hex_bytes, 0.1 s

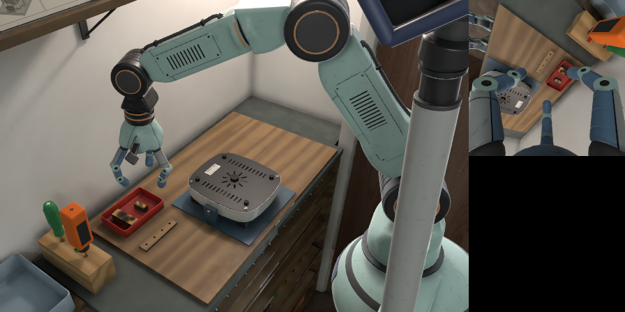R -202 628 744, -5 100 0, -85 -5 53, 75, tips 0 -45 146, 40 22 147, -39 23 147. Base. Camera 892, 0 61 79, 100 0 0

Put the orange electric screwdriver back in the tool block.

done
